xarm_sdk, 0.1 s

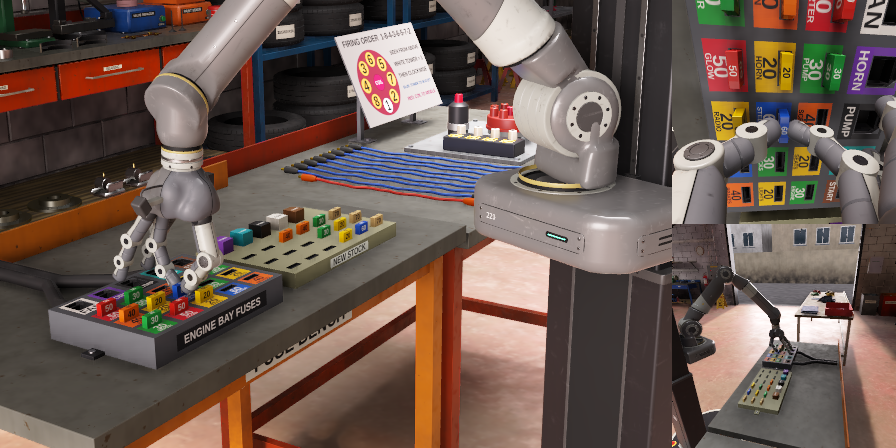R 510 -329 43, 3 -7 -100, 37 -93 8, 4, tips 0 -15 174, 30 95 177, 0 13 177, -30 95 176. Base. Camera 1146 988 563, -55 -78 -29, -82 58 -2
arm.set_servo_cartesian([510.0, -329.4, 43.3, 175.4, -0.3, 21.8])
arm.set_gripper_position(22)
arm.move_thumb(0.0, -14.7, 173.8)
arm.move_index(30.3, 95.4, 176.5)
arm.move_middle(0.0, 12.6, 177.0)
arm.move_ring(-30.3, 95.2, 176.4)
base.move(0.0, 0.0, 0.0)

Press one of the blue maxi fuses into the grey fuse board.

arm.set_servo_cartesian([510.1, -330.0, 41.0, 175.8, -0.1, 21.8])
arm.set_gripper_position(36)
arm.move_thumb(0.0, -16.7, 173.7)
arm.move_index(30.3, 95.3, 176.6)
arm.move_middle(0.0, 12.9, 176.6)
arm.move_ring(-30.3, 95.0, 176.5)
